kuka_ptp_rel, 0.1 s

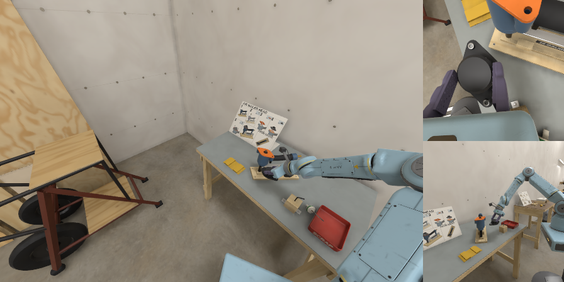R joints 36 47 44 114 53 9 65, 609 67 987, 44 54 -72, 78 -63 0, 52. Torso joints 584. Camera 20 214 1583, 73 27 -63, 34 -94 0

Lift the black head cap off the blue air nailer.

PTP_REL {A1 2.46, A2 4.80, A3 3.04, A4 0.83, A5 0.08, A6 -5.53, A7 -0.68}
GRIP(43.3)
